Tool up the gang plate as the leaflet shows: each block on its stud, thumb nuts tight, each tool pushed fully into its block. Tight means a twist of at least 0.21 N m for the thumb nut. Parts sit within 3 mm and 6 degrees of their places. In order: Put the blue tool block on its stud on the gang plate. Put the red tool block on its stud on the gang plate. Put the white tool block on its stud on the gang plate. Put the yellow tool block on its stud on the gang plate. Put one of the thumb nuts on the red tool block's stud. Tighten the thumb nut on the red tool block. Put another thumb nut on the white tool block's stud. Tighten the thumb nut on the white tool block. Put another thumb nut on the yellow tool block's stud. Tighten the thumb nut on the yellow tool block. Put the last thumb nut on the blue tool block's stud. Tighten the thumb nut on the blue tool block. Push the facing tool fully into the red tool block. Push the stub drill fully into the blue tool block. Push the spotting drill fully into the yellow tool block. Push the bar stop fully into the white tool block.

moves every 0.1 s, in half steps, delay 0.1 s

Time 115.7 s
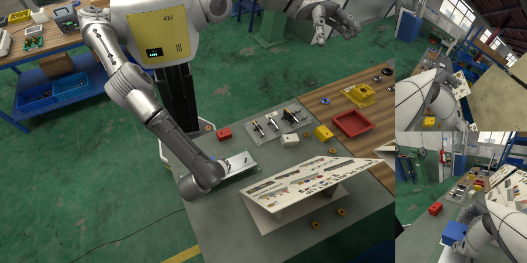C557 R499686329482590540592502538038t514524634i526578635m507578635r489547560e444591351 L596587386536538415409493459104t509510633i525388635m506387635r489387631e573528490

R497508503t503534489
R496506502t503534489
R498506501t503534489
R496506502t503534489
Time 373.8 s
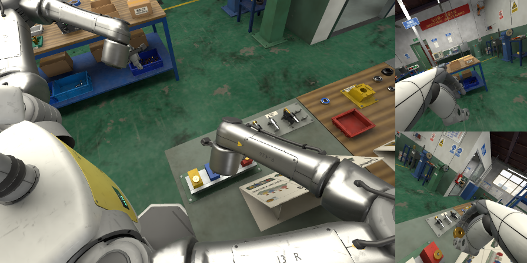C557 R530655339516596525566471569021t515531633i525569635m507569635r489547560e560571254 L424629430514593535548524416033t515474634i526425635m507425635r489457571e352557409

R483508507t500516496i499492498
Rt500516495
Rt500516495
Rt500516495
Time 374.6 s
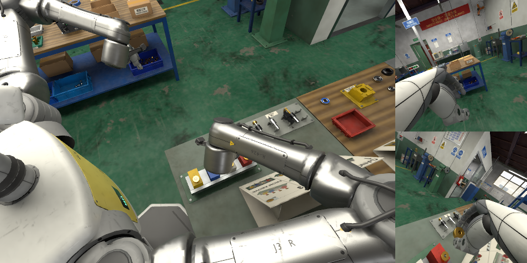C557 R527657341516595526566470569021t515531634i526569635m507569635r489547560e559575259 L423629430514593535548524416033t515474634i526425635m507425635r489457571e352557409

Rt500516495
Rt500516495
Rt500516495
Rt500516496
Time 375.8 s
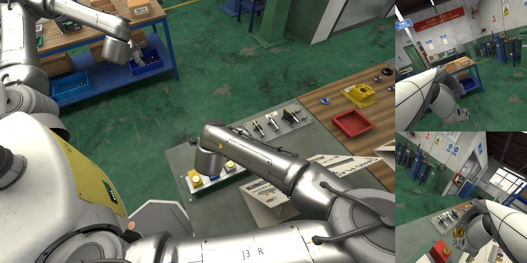C557 R522657338518595525571470563021t515531634i526569635m507569635r489547560e549574255 L426629435517593534541524412033t515474634i526425635m507425635r489457571e353557419

Rt500516495 B491547457
Rt500516495i498492498 B490552453
Rt500516495 B490556449
Rt499516495 B489560445
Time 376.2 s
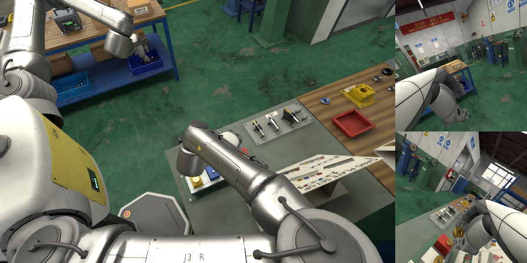C557 R512657335522595522580470552021t515531634i525569636m507569635r489547560e524574248 L432629445522593531528525407033t515474634i526425635m507425635r489457571e357557442

Rt499515495 B489564442
Rt499515495i499491497 B489566440
Rt499515496 B488568438
Rt499515496 B488569437
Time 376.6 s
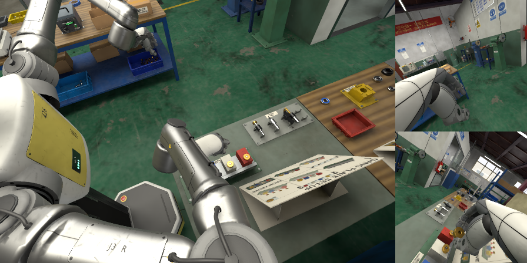C557 R502657333525595518587470539021t515531634i525569635m507569635r489547560e504575245 L439629454526593527513524404033t515474634i526425635m507425635r489457571e364557460

Rt499516496 B488571436
Rt499516495 B488571436
Rt499516495 B488571436
Rt499516495 B488569437
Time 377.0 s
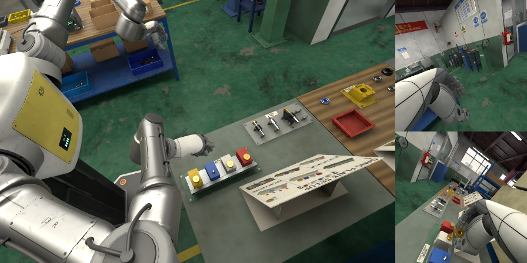C557 R489657333528595513593470522021t515531634i526568635m507568635r489547560e474575246 L450629464531593522494524403033t515474634i526425635m507425635r489457571e377557483

Rt499516496i499492498 B489568438
Rt499516496 B489566440
Rt499516496 B489563443
Rt499516495 B489559446
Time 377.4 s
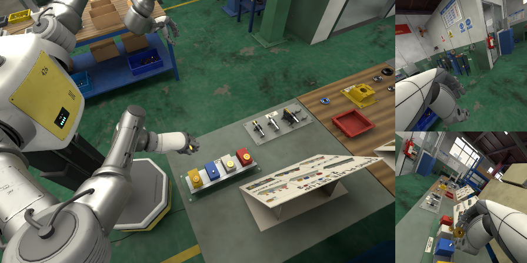C557 R476657335529595508595470505021t515531634i526569635m507568635r489547560e446575253 L462629471534593516477524406033t515474634i526425635m507425635r489457571e394557503

Rt499516495 B490556449
Rt499516495 B491552453
Rt499516495 B491547457
Rt499515495 B492541462
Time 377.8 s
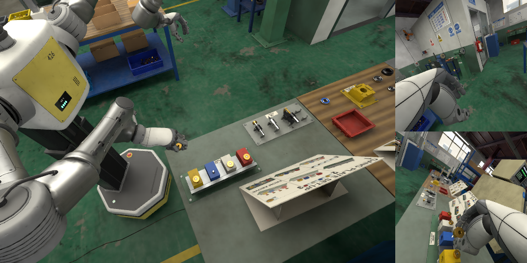C557 R467657339530595503595470491021t515531634i526569635m507569635r489547560e424575262 L473629475536593510463524410033t515474634i526425635m507425635r489457571e411557517

Rt499515495 B493536467
Rt499515496 B494530472
Rt499516496 B495524478
Rt499516496 B496518484
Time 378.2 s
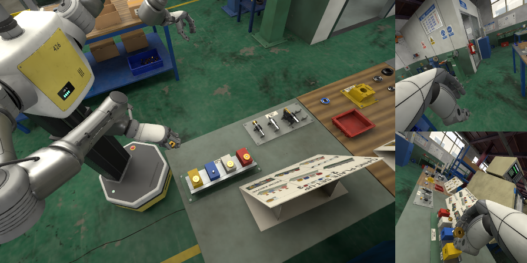C557 R461657342530595500594470481021t515531634i526569635m507568635r489547560e408575271 L480629477537593507455524414033t515474634i526425635m507425635r489457571e425557526

Rt499516495 B498511490
Rt499516495 B499505495
Rt499516495 B501504496
Rt499515496 B503509491
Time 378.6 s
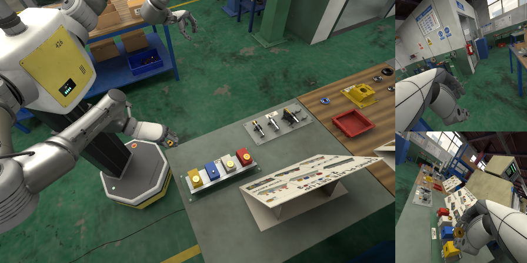C557 R459657342530595500593470479021t515531634i526569635m507569635r489547560e405575272 L482629477537593506453524415033t515474634i526425635m507425635r489457571e428557528

Rt499515496 B505516484
Rt499515496 B508523477
Rt499516495 B511530470
Rt499516495 B513536463
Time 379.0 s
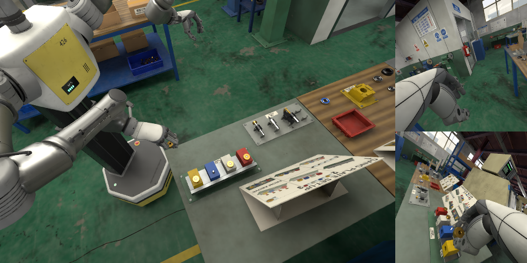C557 R460657342531595498592470474021t515531634i526569635m507568635r489547560e403575275 L490629475538593504448525418033t515474634i526425635m507425635r489457571e436557529

Rt499516495 B515542457
Rt499515496 B517547452
Rt499515496 B519552446
Rt499515496 B521556442
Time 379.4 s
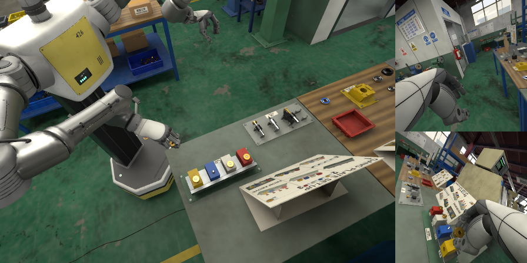C557 R462657342530595493587470460021t515531634i526569635m507568635r489547560e395575285 L512629469538593498436524427033t515474634i526425635m507425635r489457571e470557530

Rt499516495 B523560438
Rt499516495 B524563435
Rt499516495 B525565433
Rt499515496 B526567431
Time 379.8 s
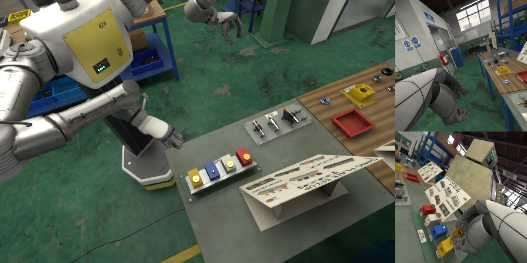C557 R465657342528595488579470447021t515531634i526569635m507569635r489547560e390575295 L535629459537593492425524438033t515474634i526425635m507425635r489457571e498557527

Rt499515496 B526568430
Rt499515496 B526567430
Rt499516495 B526566431
Rt499516495 B525565433
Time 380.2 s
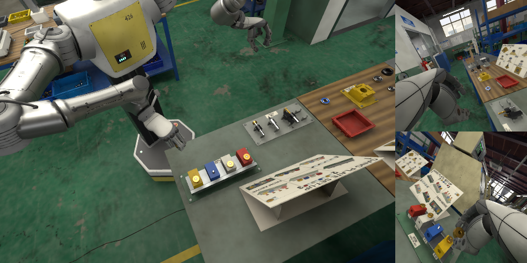C557 R469657341525595482565470430021t515531634i526569635m507568635r489547560e384575314 L564629438534593484413524457033t515474634i526425635m507425635r489457571e548557511

Rt499516496 B524563434
Rt499515496i498491497 B523561437
Rt499515496 B522557442
Rt499516495 B520553446
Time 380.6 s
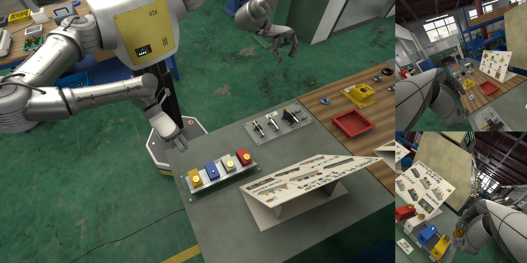C557 R471657339521595478552470420021t515531634i526569635m507568635r489547560e383575325 L581629420531593478407524472033t515474634i526425635m507425635r489457571e573557496

Rt499516495 B518548450
Rt499516495 B515543455
Rt499516495 B513537462
Rt499516495 B511531469
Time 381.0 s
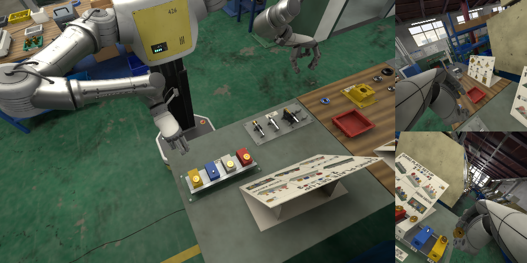C557 R472657337518595475539470413021t515531634i525569635m507568635r489547560e384574339 L594630400527593474404524487033t515474634i526425635m507425635r489457571e601557474

Rt499516495 B509524475
Rt499516495 B506517482
Rt499516495 B503511489
Rt499516496
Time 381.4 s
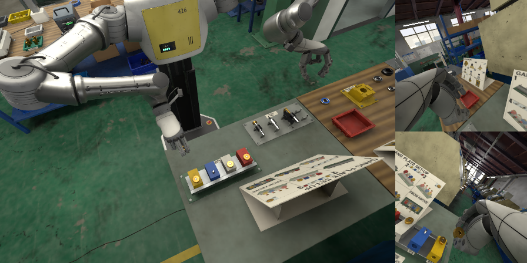C557 R473657336516595474534470411021t515531634i525569635m507568635r489547560e384574343 L598630392525593472403524492033t515474634i526425635m507425635r489457571e609557466

Rt499516496
Rt499516496
Rt499516495i499492497
Rt499516495
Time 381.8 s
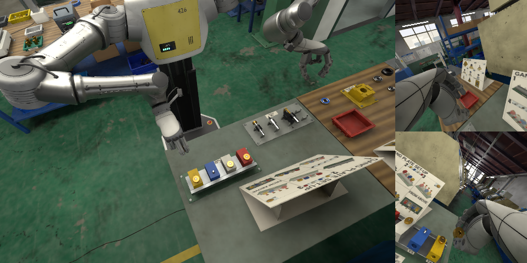C557 R472657337517595474534470411021t515531634i525569635m507568635r489547560e385574343 L597629392526593472403524493033t515474634i526425635m507425635r489457571e610557466

Rt499516495
Rt499516496
Rt499515496
Rt499515496
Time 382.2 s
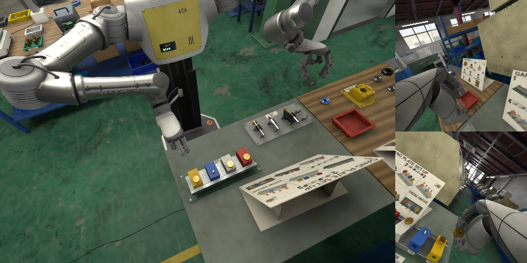C557 R473657337516595474534470411021t515531634i526569635m507568635r489547560e385575343 L598630392525593472403524493033t515474634i526425635m507425635r489457571e610557466

Rt499516495
Rt499516495
R506506498501498502500t499516495
R516514496503494503500t498516496
R532532489507486508500t498516496
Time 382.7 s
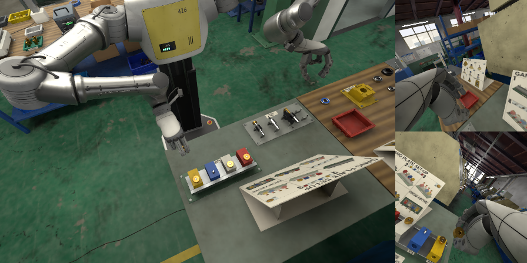C557 R473658336516595475535470411021t515531634i526569635m507568635r489547560e385575343 L597629392525593472403524493033t515474634i526425635m507425635r489457571e610557466

R551548481513478512500t498516496
R566560475517474515500t498516495
R571566473517472515500t498516495
R571566473517470515500t498516495
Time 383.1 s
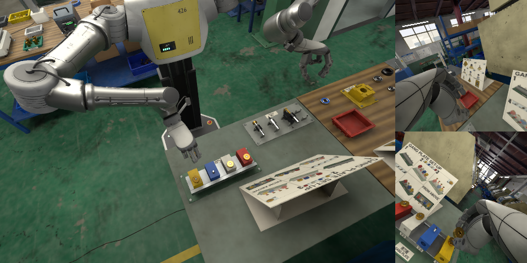C557 R483668333511598485549482415021t515531634i526569635m507568635r489547560e394577341 L597629392526593472403524493033t515474634i526425635m507425635r489457571e610557466

R567566475516472513500t498516495
R556556479513478510500t498516495m500493497
R538546487509484507500t498516495
R519532494t498516495
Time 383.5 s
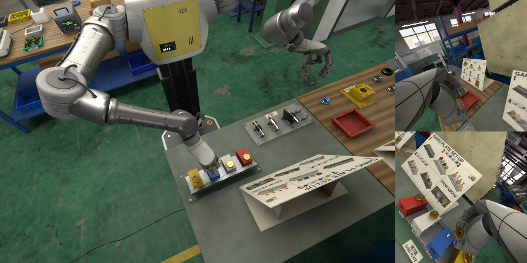C557 R497682328501600498565498424021t515531634i526569635m507568635r489547560e409581339 L598630392525593472403524493033t515474634i526425635m507425635r489457571e610557466

R504520498502496499500t498516495
Rt498516495
R496500502t498516495i498492498
Rt498516495
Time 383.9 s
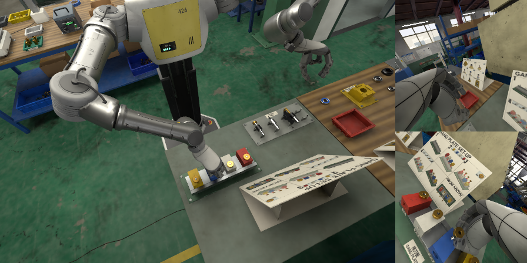C557 R500687327500600500569500427021t515531634i526569635m507568635r489547560e412584339 L597629392525593472403524493033t515474634i526425635m507425635r489457571e610557466

Rt498516495
Rt498515496
Rt498515496
Rt498515496
